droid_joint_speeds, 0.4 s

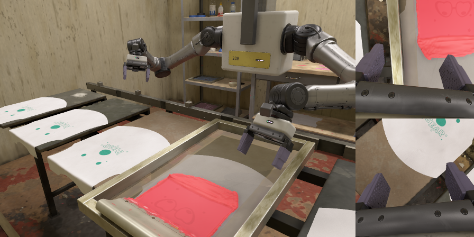R joints 11 59 8 121 -97 78 -31, 463 -376 236, 52 48 -71, 80 -57 20, 94. L joints 61 50 -62 90 -126 60 28, 667 324 153, 63 -11 -77, -19 -98 -1, 94. Torso joints 441. Camera 1243 550 500, -70 -61 -37, -65 76 -4

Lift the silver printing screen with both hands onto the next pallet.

[0.00, 0.00, 0.00, 0.00, 0.00, 0.00, 0.00, 0.00, 0.10, 0.00, -0.30, -0.22, -0.20, -0.15, 0.49, 0.00, 0.000]
